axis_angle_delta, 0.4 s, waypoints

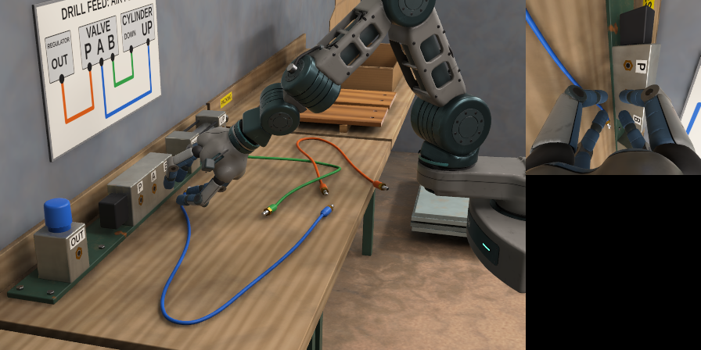R 727 -43 920, 69 -30 -66, 14 -84 53, 33, tips 0 -26 158, 27 0 158, 0 26 157, -27 0 157. Base. Camera 625 1302 1445, -4 -94 -35, -100 4 -1

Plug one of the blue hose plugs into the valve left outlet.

position: -1.0 2.8 0.3; rotation: 0.05 0.08 -1.00 27.8; gripper: 3.3; thumb: 0.0 0.0 0.0; index: 0.0 0.0 0.0; middle: 0.0 0.1 0.1; ring: -0.1 0.0 0.0
base: 0.0 0.0 0.0
